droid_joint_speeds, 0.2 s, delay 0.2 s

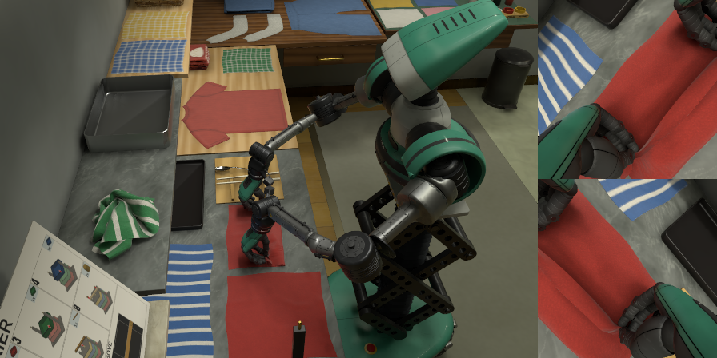R joints 46 32 -56 94 43 -84 36, 478 -113 25, -41 -9 -91, 89 18 -42, 0, tips 15 45 122, 21 58 125, 4 55 124, -13 53 122, -27 56 109. L joints 69 35 -87 91 60 -71 47, 477 90 23, -43 10 -90, -87 20 44, 0, tips 13 -45 122, 22 -51 124, 4 -55 125, -12 -49 122, -27 -51 109. Torso joints 287. Base. Camera 544 1078 1210, -6 -75 -66, -100 8 0

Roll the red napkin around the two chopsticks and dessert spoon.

[0.00, 0.00, 0.00, 0.00, 0.00, 0.00, 0.00, 1.00, -0.005, -0.017, 0.002, 0.000, 0.005, 0.000, 0.000, 0.000, 0.000, 0.000, -0.008, 0.000, 0.000, 0.000, 0.000, -0.01, 0.00, 0.00, 0.00, 0.00, 0.01, 0.00, 0.94, 0.003, 0.011, 0.001, 0.000, 0.000, 0.000, 0.000, 0.000, 0.000, 0.000, 0.000, 0.000, 0.000, -0.014, 0.000, 0.000, 0.000, 0.000, 0.00]
